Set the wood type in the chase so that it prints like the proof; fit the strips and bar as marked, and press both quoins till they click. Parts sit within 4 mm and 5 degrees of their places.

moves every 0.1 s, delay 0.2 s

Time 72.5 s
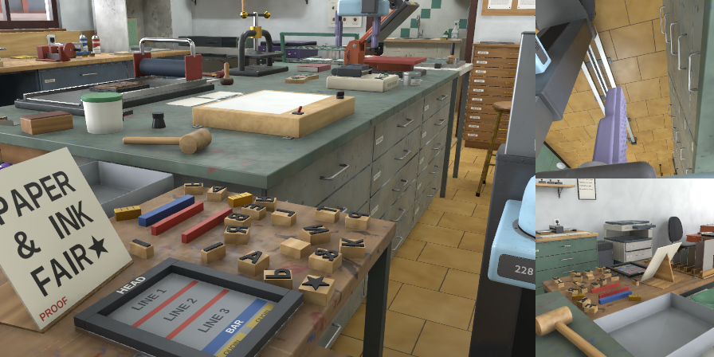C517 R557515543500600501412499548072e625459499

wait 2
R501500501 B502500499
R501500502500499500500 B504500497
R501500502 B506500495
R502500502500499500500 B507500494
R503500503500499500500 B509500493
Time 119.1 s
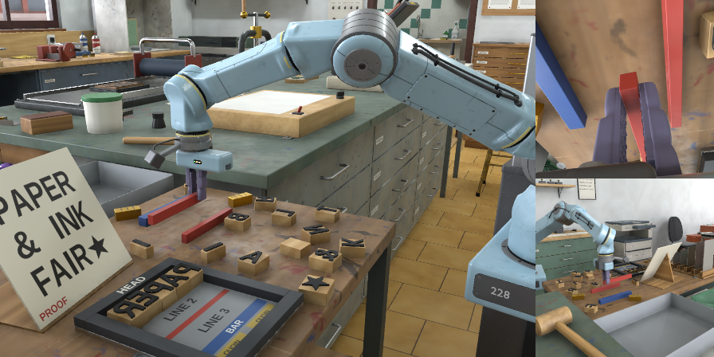C517 R465583486499600499588501453011e538511461

R512499436
R512499437498500501500
R511500436
R511500437499500501500
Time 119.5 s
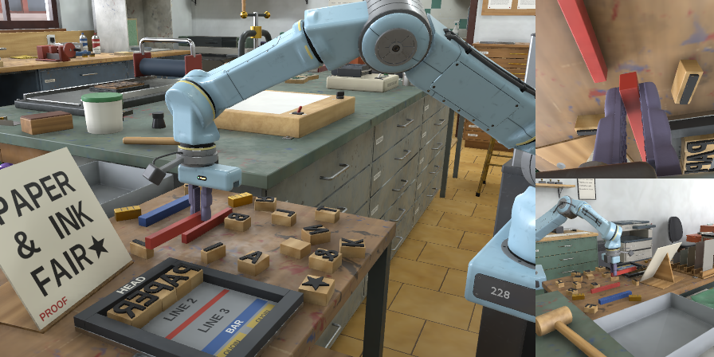C517 R470582459497600497588501453011e545504445

R511500438498500501500
R510500442498500501500
R508502450
R506505465499500501500
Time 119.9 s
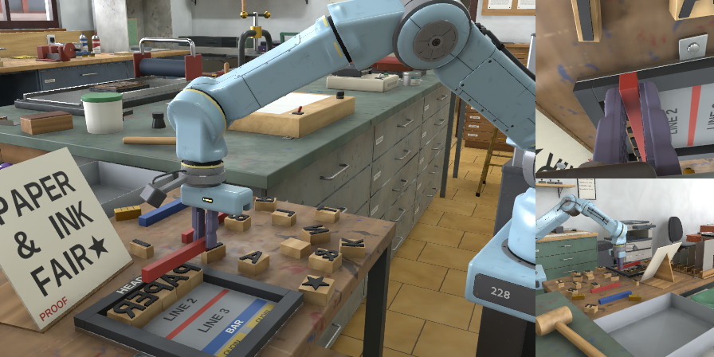C517 R475583431496600494588501453011e552501430

R504507481
R502504492
hold
hold
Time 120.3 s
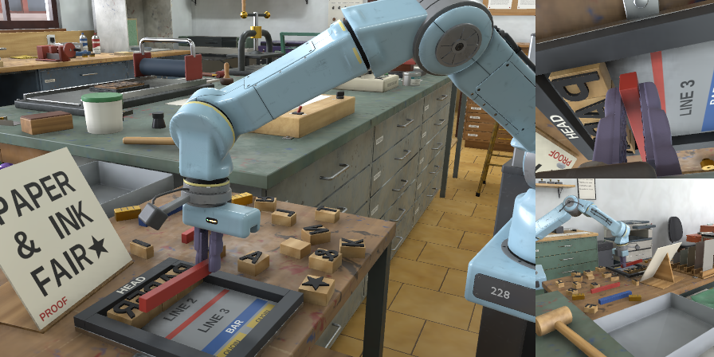C517 R478585418495600493588501453011e555502422

hold
hold
R501501503
R502501505
R503501507
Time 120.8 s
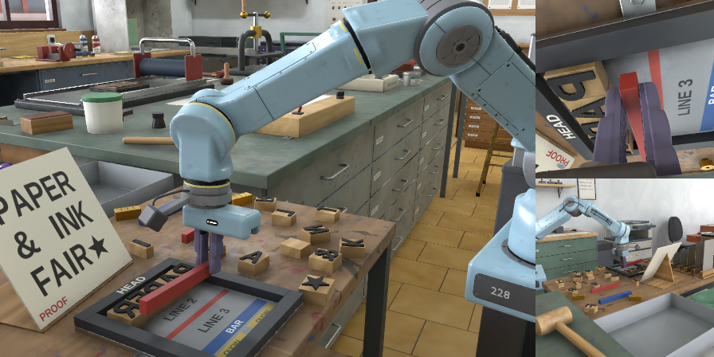C517 R478585418495600493588501453011e555502422

R504502507
R503506505
R501510502
R500511501
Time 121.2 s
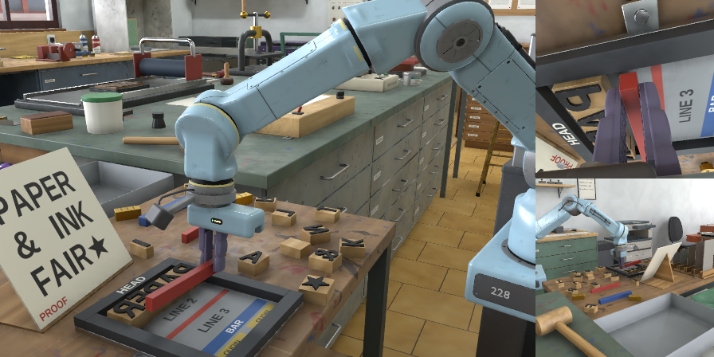C517 R479586421495600493588501453011e556501423

R500509501e496502504
R502508504e497500505
R503509506500500499500
R503511505
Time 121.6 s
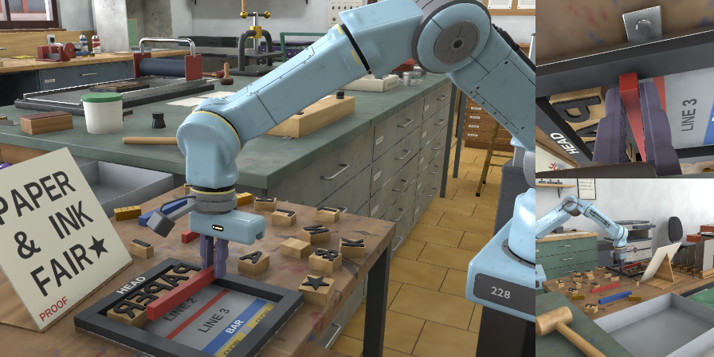C517 R479588421495600493588501453011e555502423

R501512503502500499500
R501513502505500497500
R501513502506500496500
R501513501505500497500
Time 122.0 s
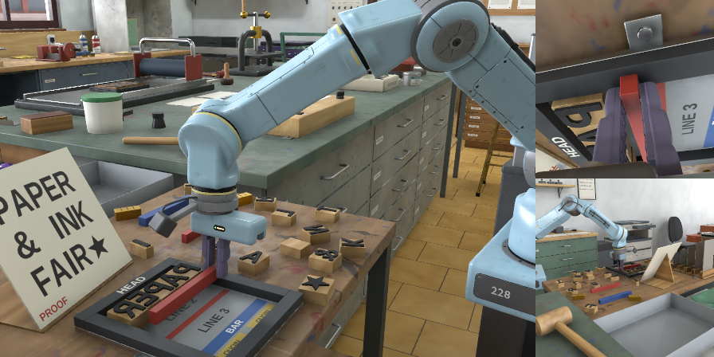C517 R480589422495600494588501453011e555502424

R500513501503500498510
R500512501502500499505
hold
hold
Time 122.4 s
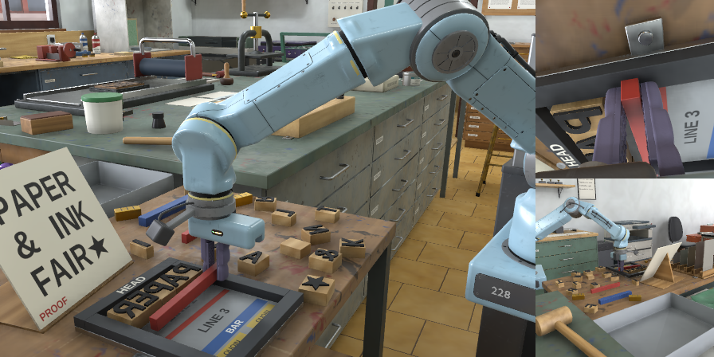C517 R480589422499600499588501453013e554504422

hold
R502505499
R502499498
R501495493
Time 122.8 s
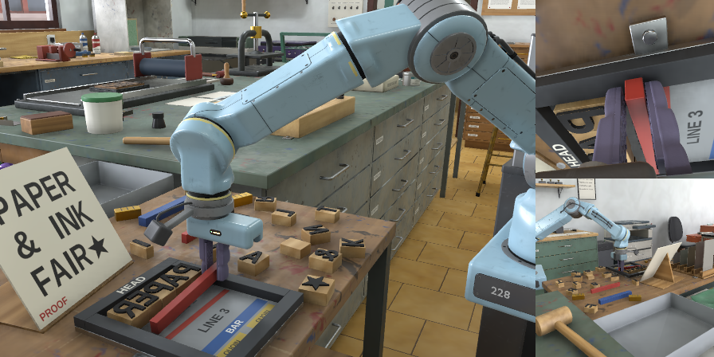C517 R479589423499600499588501453015e554505422

R498491486
R495494474
R494498464500500499500
R494501461
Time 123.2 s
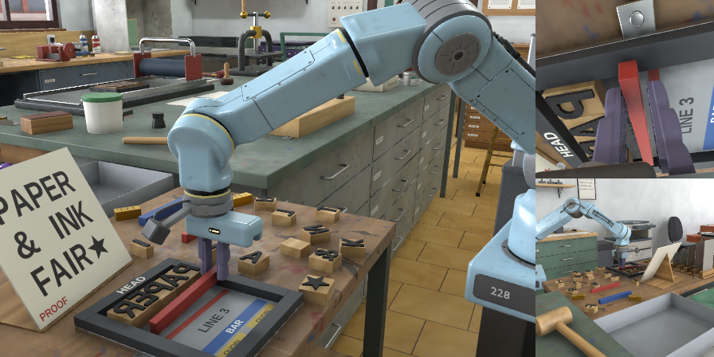C517 R479587418499600500588501453017e554505420

R494504467
R496508480
R498512492
R495509501500500500500
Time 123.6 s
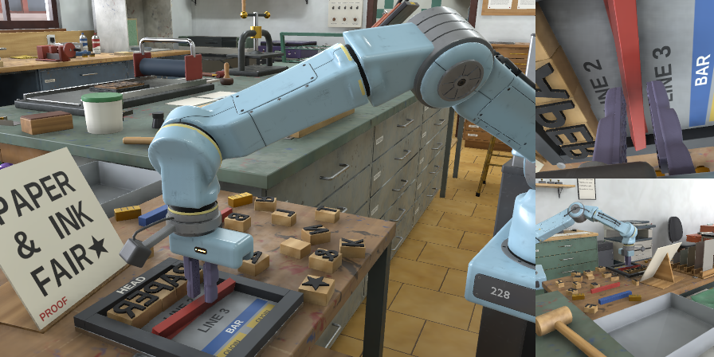C517 R477588403500600500588500453017e554511415

R490509504
R486509507
R486509507
R488503507
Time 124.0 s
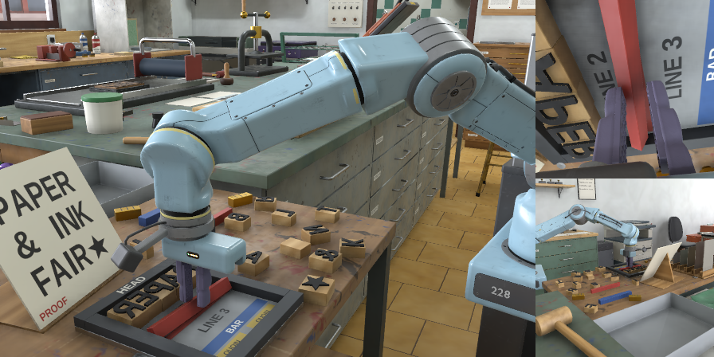C517 R474589404500600500588500453017e552515415

R490503506
R492503505
R494503503
R500503501
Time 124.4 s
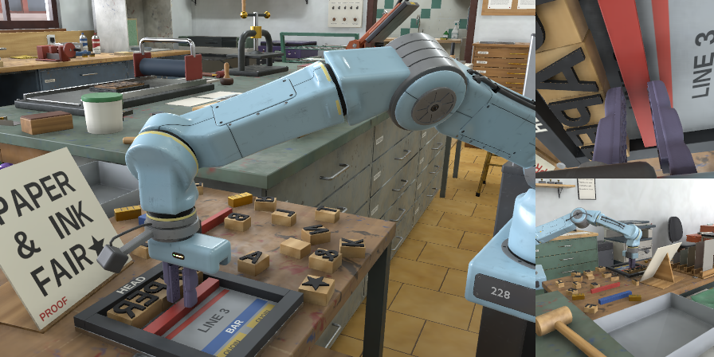C517 R469590406500600500588500453017e547519417

R504502498
R504496499
R503488500
R506479505
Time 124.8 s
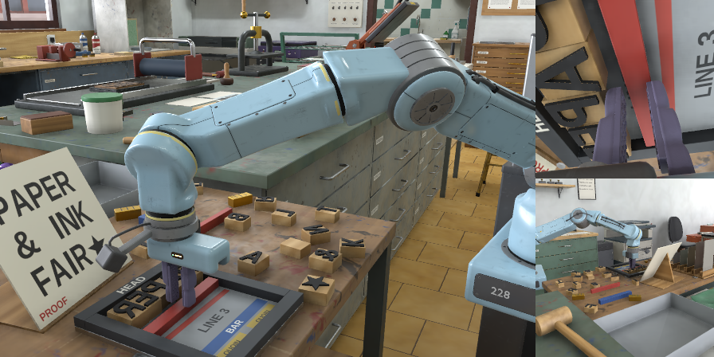C517 R470590406500600500588500453017e548519417

R513477510500500500537
R524484519
R534493526500501500500
R542498531
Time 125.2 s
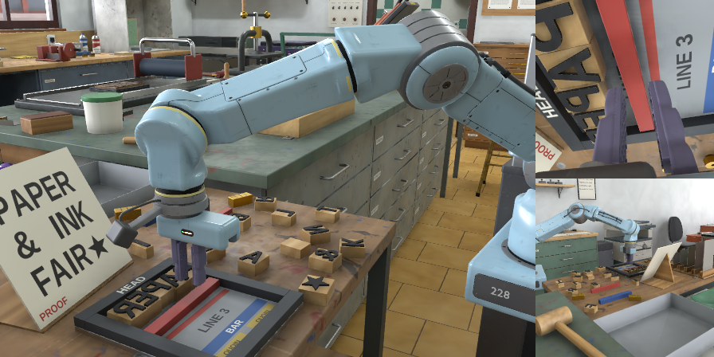C517 R474582409500600500588500453022e551513418

R546499535
R549499538501501500500
R550499539
R549500537500501499500
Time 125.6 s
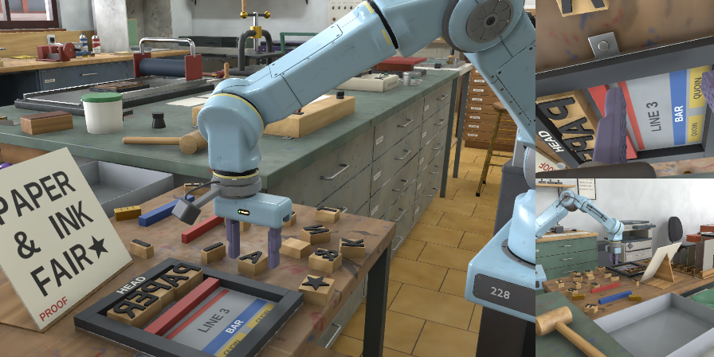C517 R492581423500600500588500452054e563495420

R545499534500501499500
R533501526
R521504516
R510504509
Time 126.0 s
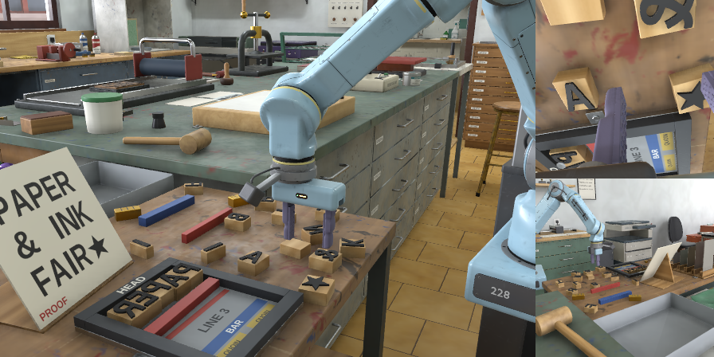C517 R512581438500600500587500451054e574481427

R503502503500501500500
R500500501
hold
R500500500500500500469
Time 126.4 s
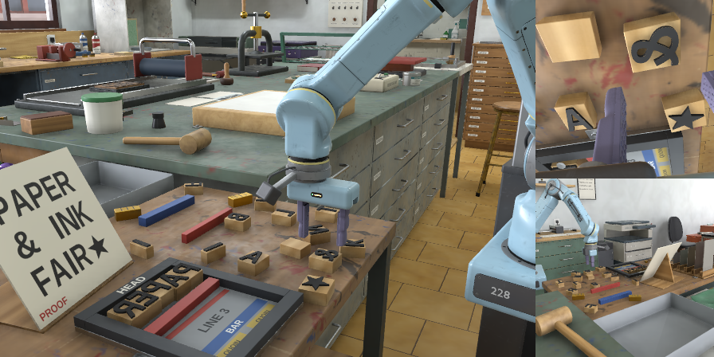C517 R516583442500600500587500450054e576479429

R498498499501497500500
R497495498501491500500
R493495495501481499500
R489497492501468499500
R485500489501457499500
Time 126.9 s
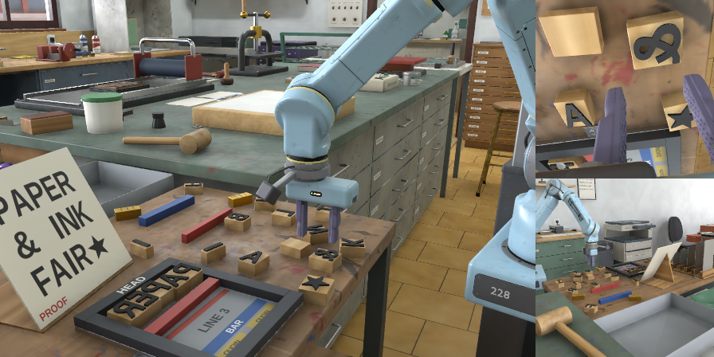C517 R515581441500600501590500456035e576479429

R484500488502451500500
R482500487502448500500
R482501487502447501500
R482501487502447501500
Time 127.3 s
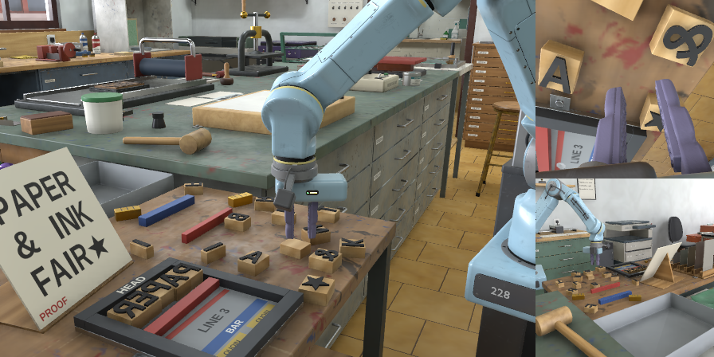C517 R509581437500600503599500513023e573480432

R483500487501447502500
R482500487501448502500
R482500488501447502500
R482500486500447502500
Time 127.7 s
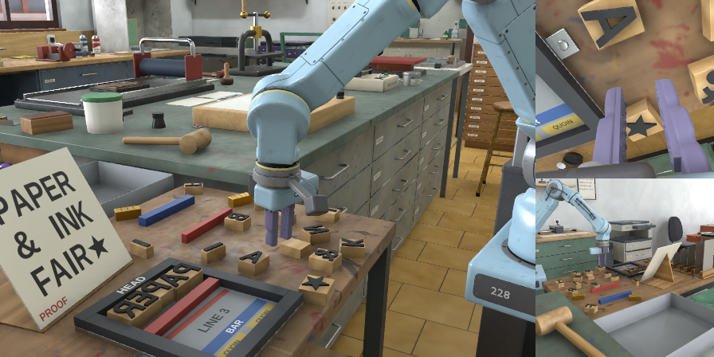C517 R501581431495600504560500580023e568481437

R483500487499447503500
R482501487499447503500
R482501487499447503500
R483503488498450502500
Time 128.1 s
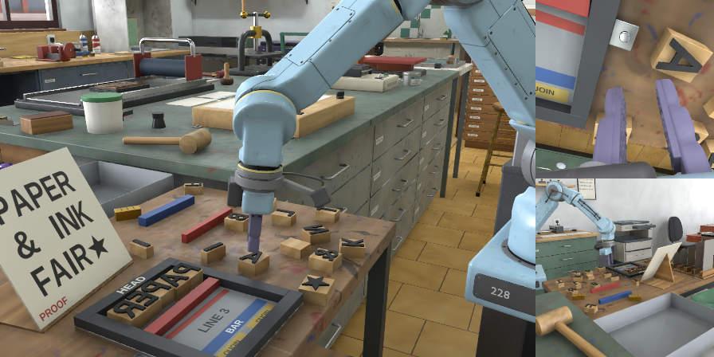C517 R494581426490600499485500599022e563484444

R485505490498455502500
R488507492498465502500
R493506494498477501500
R497505497499488500500
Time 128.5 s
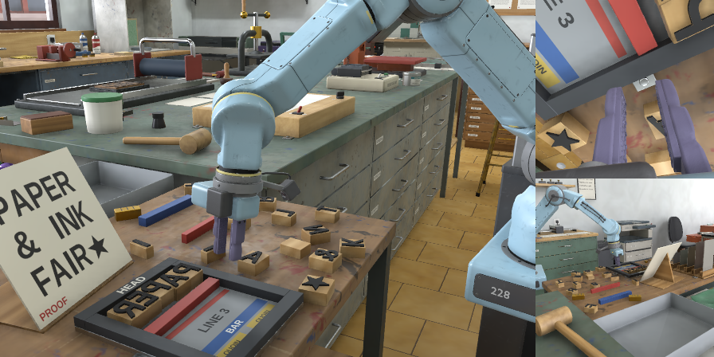C517 R486582420491599490422499563023e555489452

R499502499
R500501499500499500500
hold
R500500500
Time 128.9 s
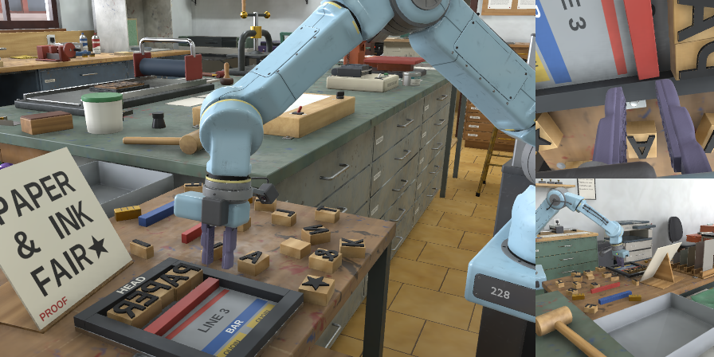C517 R484584419493599487410499543023e552493454

R499501500
R497503498
R496506496501500500500
R495508495
R495510496501500500500
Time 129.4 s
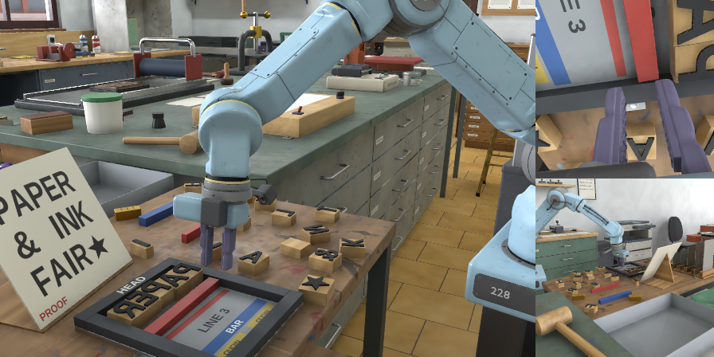C517 R484585418493599487410499543023e551493454

R497511499
R498508500
R498503501
R497501502
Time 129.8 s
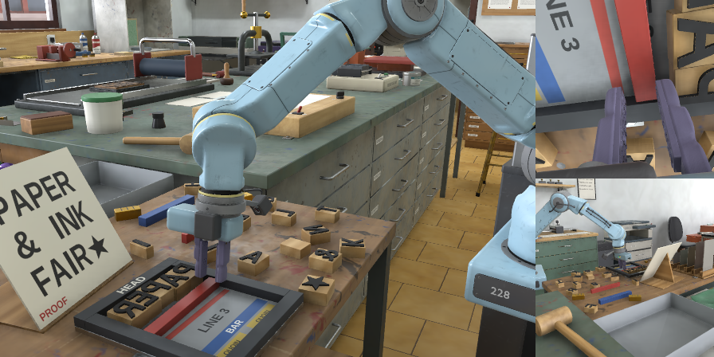C517 R482589417493599488410499543023e549497452

R497500502
R498501501
R500503500
R501505500
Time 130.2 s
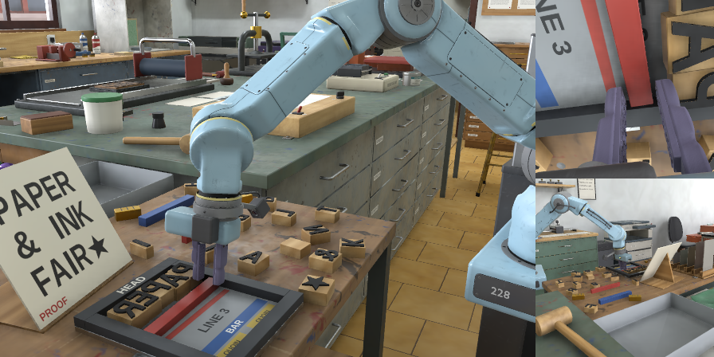C517 R481589417493599488410499543022e548498452

R501506500
R500505500
R498504500500500500489
hold
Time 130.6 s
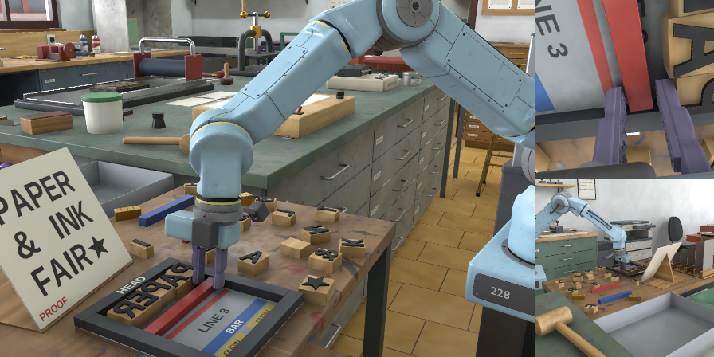C517 R481592418493599488410499543023e547499452

hold
hold
hold
R500500500500500500493
